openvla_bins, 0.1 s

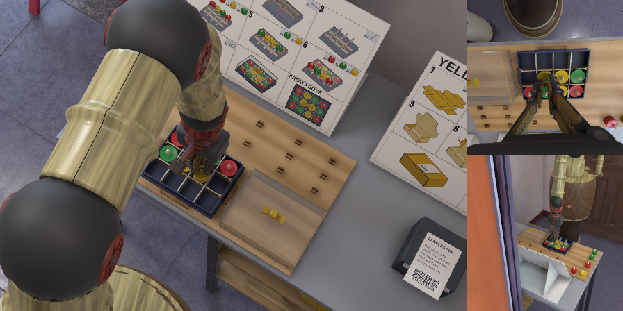R -64 21 1366, -4 37 93, -85 -50 16, 9. Camera 1347, 5 -37 -93

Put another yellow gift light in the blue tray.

129 128 129 128 128 128 12
